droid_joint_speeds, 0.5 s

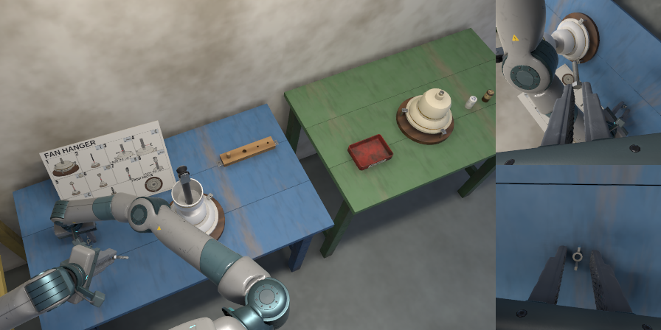R joints 83 -4 -124 40 -68 64 -112, 748 -4 17, 0 0 -100, 46 89 0, 34. L joints 89 21 -48 130 91 -97 133, 448 -24 472, 25 -52 -82, -35 74 -58, 12. Torso joints 688. Base. Camera -59 -17 1655, 34 -34 -88, -69 -73 2

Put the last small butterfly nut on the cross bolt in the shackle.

[0.00, 0.00, 0.00, -0.01, 0.00, 0.01, -0.02, 1.00, 0.00, 0.00, 0.00, 0.00, 0.00, 0.00, 0.00, 1.00, 0.000, 0.000, 0.000, 0.000]
